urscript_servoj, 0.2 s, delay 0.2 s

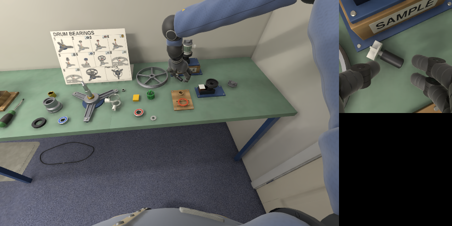R joints 109 17 -121 97 -67 -12 -77, 890 -70 49, 42 -15 -89, -40 -92 -3, 46, tips 0 -35 177, 15 33 178, -15 34 178. Torso joints 593. Base. Camera 134 -4 604, 64 0 -77, 0 -100 0
servoj([1.9020, 0.3003, -2.1127, 1.6983, -1.1668, -0.2066, -1.3522])
rq_move(178)
set_thumb([0.000, -0.035, 0.177])
set_index([0.015, 0.033, 0.178])
set_middle([-0.015, 0.034, 0.178])
set_torso([0.593])
set_base([0.000, 0.000, 0.0000])

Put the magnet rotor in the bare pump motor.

servoj([1.8738, 0.3187, -2.0554, 1.5166, -1.1920, 0.1277, -1.5023])
rq_move(177)
set_thumb([0.000, -0.034, 0.176])
set_middle([-0.015, 0.034, 0.179])
set_torso([0.595])
set_base([0.000, 0.000, -0.0001])
